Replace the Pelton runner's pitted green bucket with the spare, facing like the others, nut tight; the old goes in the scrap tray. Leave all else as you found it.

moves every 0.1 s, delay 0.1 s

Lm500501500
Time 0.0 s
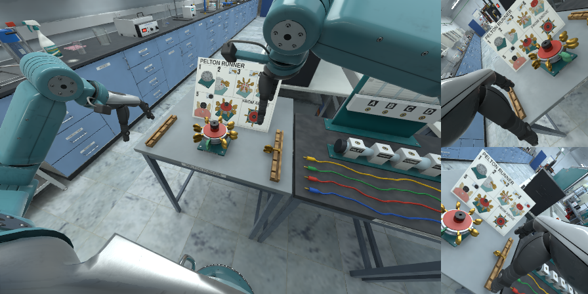C547 R530549338500600500534500594096t515488623i521606624m504606625e585515280 L436573348501600500467500406096t515512623i521394624m504394625e387570285

R508500497 L501501501500507500500t500497501i500502501
R520500492 L503501503500518500500t500492502i500505501m500503500
R531500488 L505502506500528500500t500499500i500502500m500501500
R536500486 L506503508500535500500t500488502i500508502m500507500
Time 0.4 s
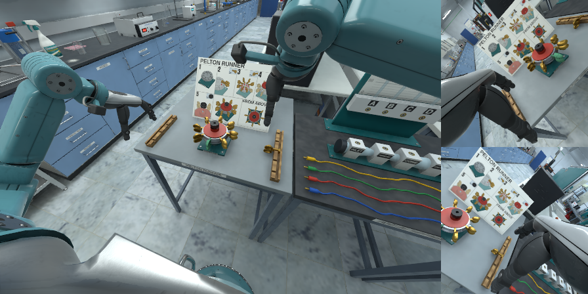C547 R538549335500600500534500594096t515488623i521606624m504606625e592516277 L437574350500600500446500416094t515507624i521399625m504396625e387569286

R537500486 L506503508500539500500t500499500i500502500m500503500
R537500486 L506503509500540500500t500496501i500504501m500501500e507491519
R538500486 L507503509500540500500t500489501i500508501m500503501e512492524
R538501486 L507503508500540500500t500501500i500499500m500501500e516492527
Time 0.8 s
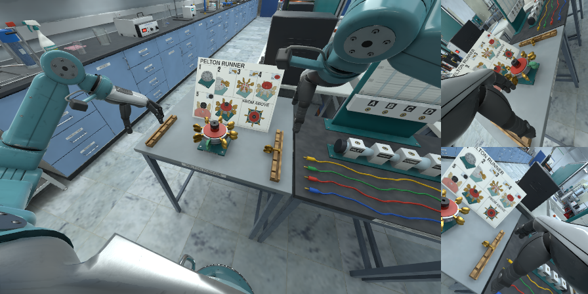C547 R551549330500600500534500594096t515488623i521606624m504606625e603518271 L439575353500600500412500452087t515503625i521403626m504399625e389567291

R538500485 L507503508500540500500t500492501i500505501m500505500e515486528
R537500485 L507503508500540500500t500505499i500497499m500501500e513478528
R537500485 L506503509500540500500t500502499i500500499m500504500e514473528
R538500486 L505503509500540500500t500503499i500500499m500505500e519474528
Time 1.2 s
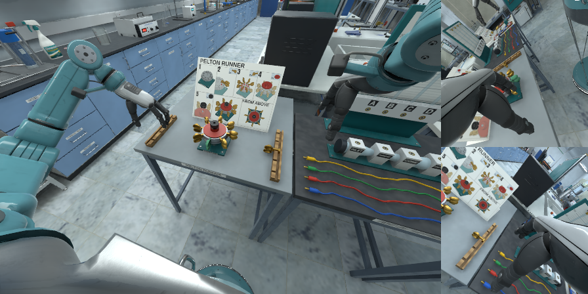C547 R569549323500600500534500594096t515488623i521606624m504606625e617521257 L442576356500600499401500516081t515500625i521405626m504403626e396558305

R538500486 L506504508501540500500t500500499i500502499e524477529
R538500486 L507504508501540500500t500498500i500504500m500505500e527477527
R533500487 L507503508500538500500t500493500i500504500m500505500e526472524
R527500489 L506503507500534500500t500497500i500505500m500505500e522467520
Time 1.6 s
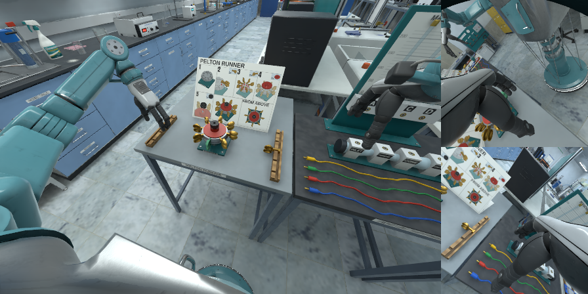C547 R583549318500600500534500594096t515488623i521606624m504606625e624523247 L445578359500600499421501562076t515499625i521408626m504409626e404551314

R522500491 L505503506500531500500t500496500m500505500e521465516
R513500495 L504504506501530500500i500504500m500505500e522463514
L504504506501530500500i500504500e526466513
L504506507500532500500t500494500i500505500m500504500e533472512
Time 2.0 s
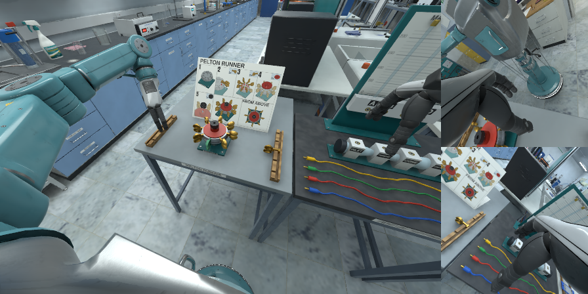C547 R590549315500600500534500594096t515488623i521606624m504606625e628524239 L447579362501600500457501590065t515495625i521413626m504415626e414536321

L505507508500535501500t500498500i500504500e538475510
L505507507501533501500t500498500i500504500m500503500e534482509
L503509505500526500500t500498500e524494505
R500499500 L502510503500517500500e514500503
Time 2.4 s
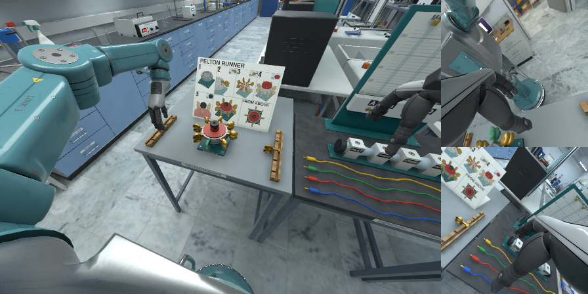C547 R590549315500600500534500594096t515488623i521606624m504606625e628524239 L449581365500600500502500600058t515492625i521419626m504419626e428526326

hold
L500502500t500498500
Lt500497500
L500501500500500500500t500501500i500501500
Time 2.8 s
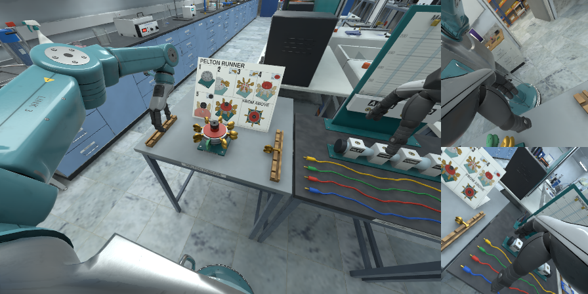C547 R590549315500600500534500594096t515488623i521606624m504606625e628524239 L449584366500600500513500599055t515489625i521419626m504419626e431526326

Lt500495499i500505499m500503499
Lt500501500i500501500m500501500
Lt500499500i500499500m500499500 B504494493
B513483480
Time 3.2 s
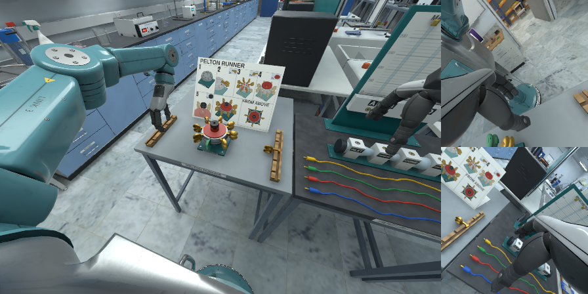C547 R591549315500600500534500594096t515488623i521606624m504606625e629524239 L450584366501600500513500599052t515488625i521421625m504420625e432526327

Lm500499500 B522471466
Li500499500 B527463457
B527463457
L499499499 B522470466
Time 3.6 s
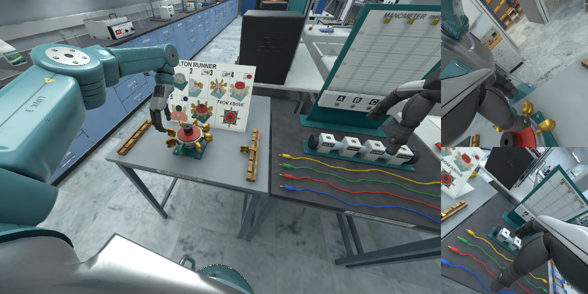C547 R590549315500600500534500594096t515488623i521606624m504606625e625524240 L449584366500600500513500599052t515487625i521420625m504419625e426526324

B512483480
hold
hold
hold
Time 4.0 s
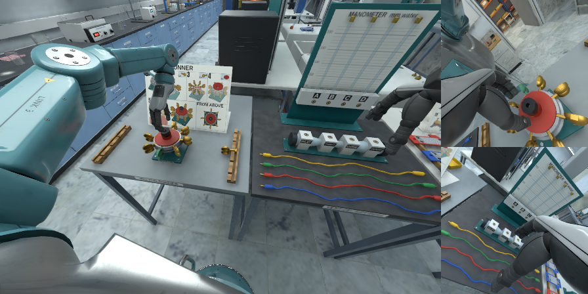C547 R590549315500600500534500594096t515488623i521606624m504606625e628524239 L449584366500600500513500599053t515487625i521420625m504419625e432526327

hold
hold
hold
hold
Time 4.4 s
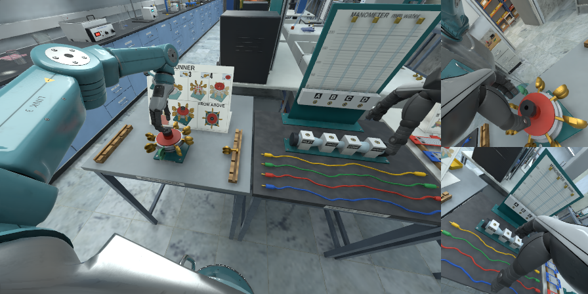C547 R590549315500600500534500594096t515488623i521606624m504606625e628524239 L449584366500600500513500599053t515487625i521420625m504419625e431526326

hold
hold
L500508499t500498500i500501500m500501500
L500515499t500493499i500505500m500503500
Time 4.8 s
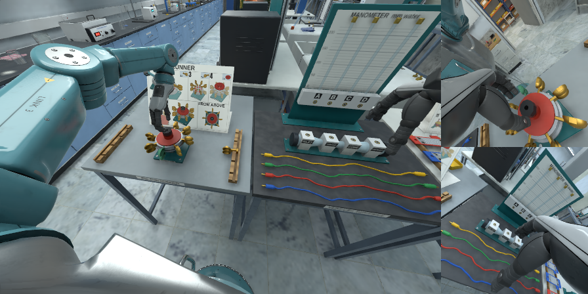C547 R590549315500600500534500594096t515488623i521606624m504606625e628524239 L449585366500600500513500599052t515487625i521420625m504420625e431526326

L500519499t500496500i500503500
L500517500t500494499i500505499m500503499
L500517500t500499500i500502500m500502500
L500514500t500495499i500504500m500502500
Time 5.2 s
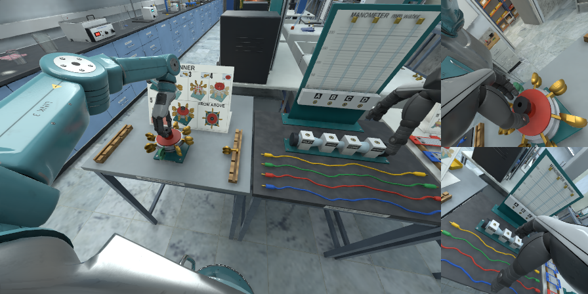C547 R590549315500600500534500594096t515488623i521606624m504606625e628524239 L449591365500600500512500599042t515481624i521425625m504423625e431530327

L500509500t501488498i500507499m500504499
L500503500t500501500i500499500m500501500
Lt499504501
Lt499503501i500498501m500501501
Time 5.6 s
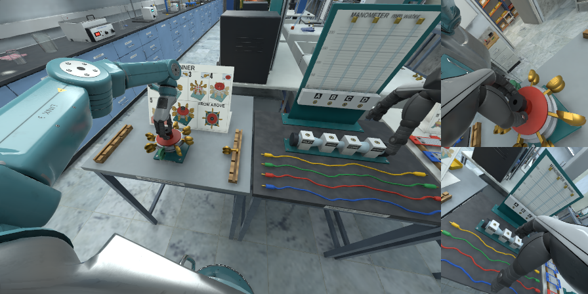C547 R590549315500600500534500594096t515488623i521606624m504606625e628524239 L449595365500600500513500599039t515480624i521426625m504425625e432532327

Li500499500m500507500
Lt500495500i500502500m500501500
Lt501485498i500509499m500503499
Lt500495500i500504500m500504500
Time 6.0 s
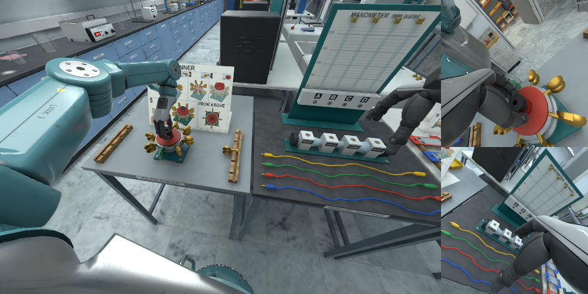C547 R590549315500600500534500594096t515488623i521606624m504606625e628524239 L449595365500600500513500599034t515478625i521428625m504428625e432532327

Lt500501500i500501500m500504500
Li500499500m500504501
Lt501491498i500504499m500500499
Lt502481496i500510498m500503499
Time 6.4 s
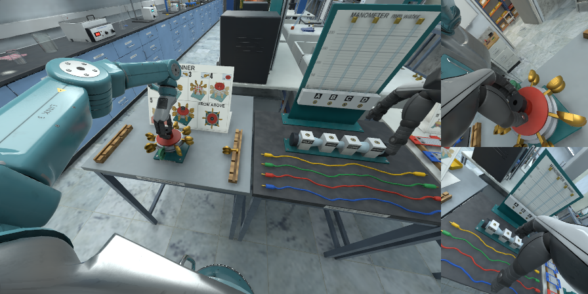C547 R590549315500600500534500594096t515488623i521606624m504606625e628524239 L449595365500600500513500599033t515479625i521429625m504433626e432532327

Lt502477494i499513497m500504498
Lt502478494i499513497m500506498
Lt503476493i499514496
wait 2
L500499499500475500500
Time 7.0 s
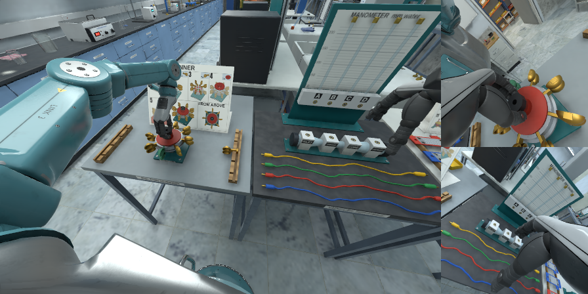C547 R590549315500600500534500594096t515488623i521606624m504606625e628524239 L449595365500600500513500599029t514475624i521430625m504433625e432532327

L500499499501450500500e474501495
L500500499500438500500
L500499499500437500500e448495483
L500499499500437500500
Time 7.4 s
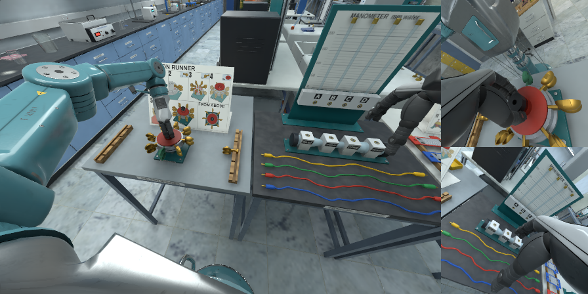C547 R591549315500600500534500594096t515488623i521606624m504606625e628524239 L450596366499600501448499586028t513476624i521431625m504433624e423533325

L500499498500437499500e439493468
L500499498500437499500
L501499498500438499500t506476493i499513497e451492461
L502499498500445498500
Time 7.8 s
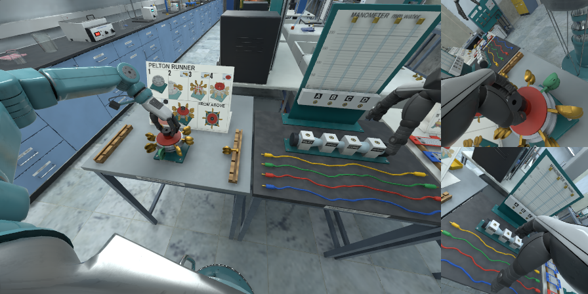C547 R590549315500600500534500594096t515488623i521606624m504606625e628524239 L449595366498600500401498513028t513475624i521431625m504433624e399529312

L502499498501453498500
L502500498500458499500
L502500498500461499500
L503500498500463499500e491503487
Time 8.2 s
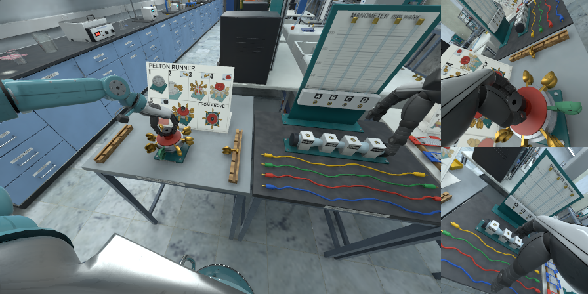C547 R590549315500600500534500594096t515488623i521606624m504606625e628524239 L449595366499600500418499443028t513475624i521431625m504433624e386528299

L503499498500464499500e493508491
L503499498500462500500
Re499501501 L503499499501460500500e501505502
L503499499501458499500
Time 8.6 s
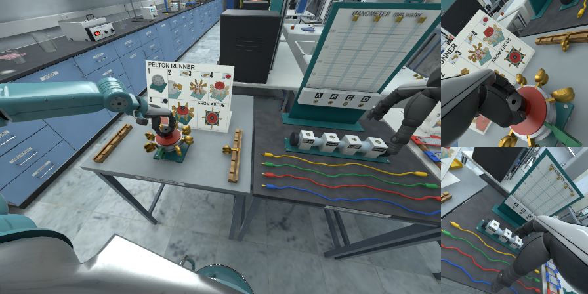C547 R590548315500600500534500594096t515488623i521606624m504606625e628524239 L449594365499600499452498412028t513475624i521431625m504433625e384529297

L503499500501453499500
L503499500501446500500
L503499501501441501500
L502499501501438501500t507478493i499514496m500507498
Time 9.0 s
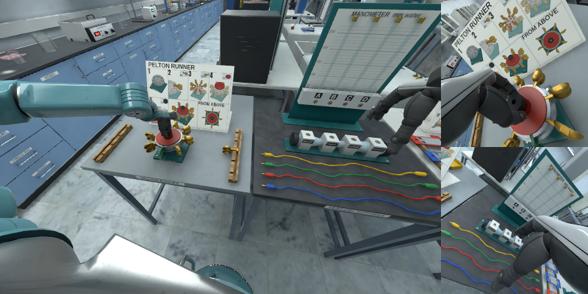C547 R590548315500600500534500594096t515488623i521606624m504606625e628524239 L449594365500600499531499405028t513474624i521431625m504432625e394528308

L502499501501437500500e549493536
L502499501501437500500
L501498501501437501500
L501499501500437501500e544504521
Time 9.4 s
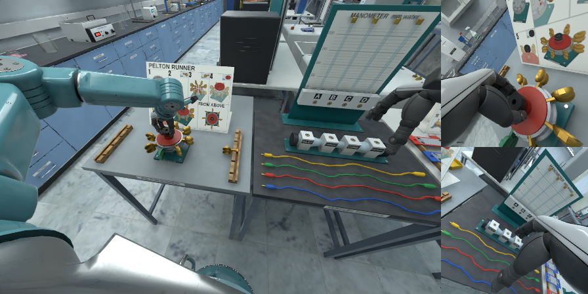C547 R590549315500600500534500594096t515488623i521606624m504606625e628524240 L449595365501600500589499455027t515474624i520430625m504433625e408527318

L501499501500438501500e542494516
L500498501500438501500e539491512
L500498501500447501500t502489497i500507498m500502499e532495509
L500498501501465501500t499500500i500501500m500501500
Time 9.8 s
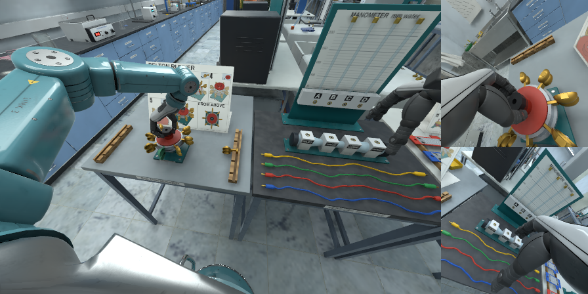C547 R590549315500600500534500594096t515488623i521606624m504606625e628524239 L449595365501600499592500540027t517474624i520430625m504433625e425527325

L500499500500480501500t500501500i500499500m500499500e516490502
L500499500500487500500t500501500i500499500m500499500e518480501
L500498501501493500500t501501500i500498500m500497500
Lt501502500i500498500m500497500
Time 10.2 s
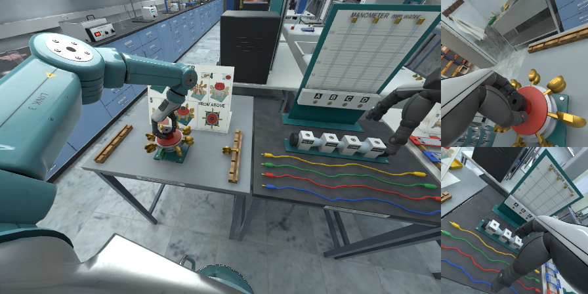C547 R590549315500600500534500594096t515488623i521606624m504606625e628524239 L449594365500600500576500565033t516477624i521428625m503431625e433521326

Lt501503500i499497500m500497500
hold
L500500500500502500500i500499500m500498500
L500500500500520500500t499501500i501501500m500498500e498491499
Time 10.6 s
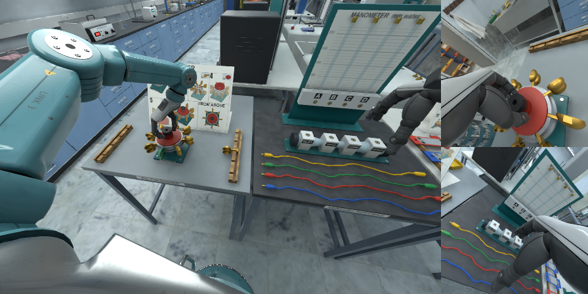C547 R590549315500600500534500594096t515488623i521606624m504606625e628524239 L449594365500600500576500565038t516480624i520425625m503428625e433521326

L500501500499543500500
L500500499499558500500m501499500e475487493
L500500499500562500500m501499500e461497490
L500500500500562499500e453506487
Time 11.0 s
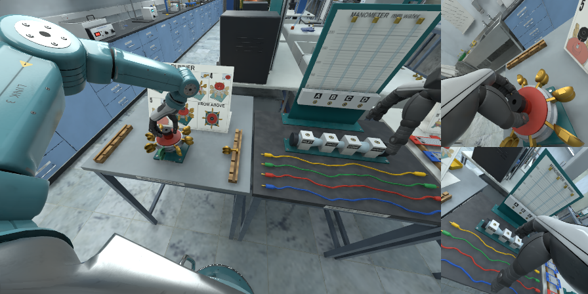C547 R590549315500600500534500594096t515488623i521606624m504606625e628524239 L449594365500600500600500496039t516480624i521426625m504426625e424517323

L500500500500561499500e449512483
Re500501500 L500500500500561499500e446517477
L501500500501562500500
L500500500501562499500e449518465
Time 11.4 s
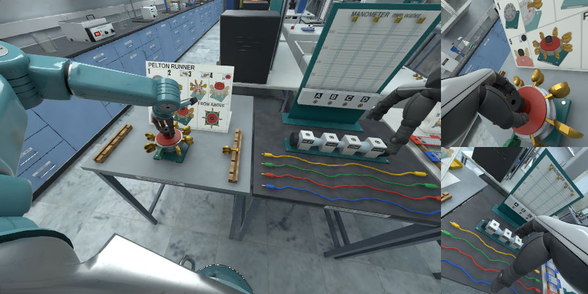C547 R590549315500600500534500594096t515488623i521606624m504606625e628525239 L450594365500600500560500420039t516480624i521426625m504426625e402523314

L500501500500561499500
L499500500500556500500
L499500500500550500500
L499501500499546499500
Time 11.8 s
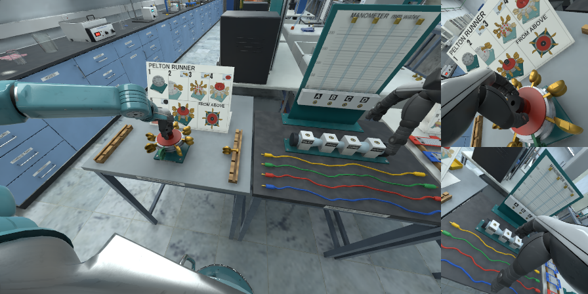C547 R590549315500600500534500594096t515488623i521606624m504606625e628525239 L450595365499600500491500400039t516480624i521426625m504426625e389528303

L499501501499542499500
L499500501500538499500
L500500502500536499500
L500500501500537499500
